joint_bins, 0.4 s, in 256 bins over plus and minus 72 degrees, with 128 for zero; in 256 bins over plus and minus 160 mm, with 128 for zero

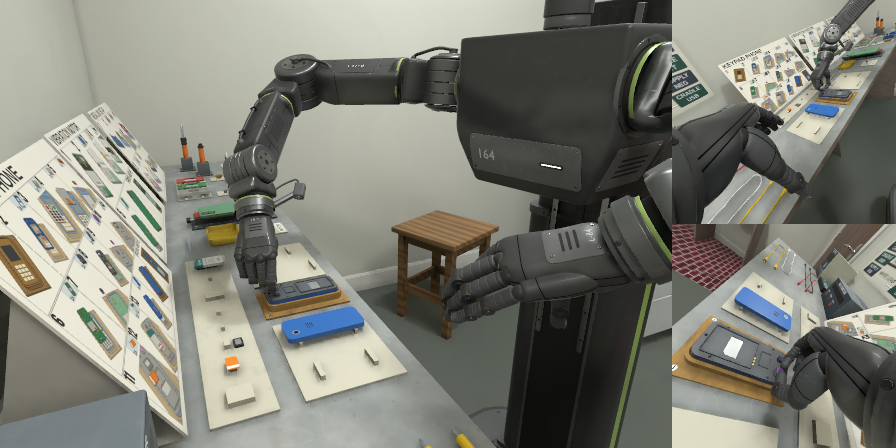R joints 96 55 -121 105 112 -31 -32, 478 -164 21, -6 4 -100, 41 91 1, 0, tips 15 29 90, 16 46 92, 5 37 58, -8 35 51, -18 34 46. L joints 116 88 -125 131 111 -34 -7, 389 200 136, -9 -41 -91, -76 62 -21, 81, tips 13 10 103, 18 -89 104, 3 -90 105, -11 -90 102, -24 -88 86. Torso joints 659. Base. Camera 704 434 353, -47 -81 -34, -86 51 -3

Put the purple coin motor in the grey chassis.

128 128 128 128 128 128 128 1 128 128 128 128 128 128 128 128 128 128 128 128 128 128 128 128 128 128 128 128 128 128 255 128 128 128 128 128 128 128 128 128 128 128 128 128 128 128 128 128 128 128
